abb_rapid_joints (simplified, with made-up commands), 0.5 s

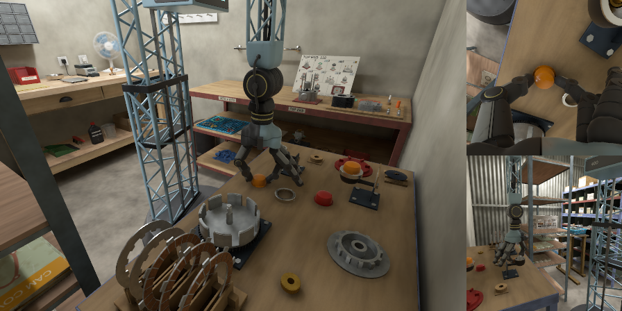R joints 40 76 0 103 -29 0 -22, 473 -353 850, 0 -1 -100, 98 18 0, 38, tips 0 -32 176, 30 119 162, 0 30 178, -30 117 163. Torso joints 873. Camera 599 -951 1238, -29 84 -46, 95 32 -1
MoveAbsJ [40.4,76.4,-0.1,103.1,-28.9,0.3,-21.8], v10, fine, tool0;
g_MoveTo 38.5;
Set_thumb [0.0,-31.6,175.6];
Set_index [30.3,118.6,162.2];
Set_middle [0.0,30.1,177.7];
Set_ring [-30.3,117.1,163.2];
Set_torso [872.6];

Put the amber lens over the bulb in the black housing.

MoveAbsJ [40.4,75.7,0.0,103.7,-28.9,0.4,-21.8], v20, fine, tool0;
g_MoveTo 23.5;
Set_thumb [0.0,-28.4,174.9];
Set_index [30.3,113.6,166.2];
Set_middle [0.0,26.2,176.9];
Set_ring [-30.3,110.6,168.0];
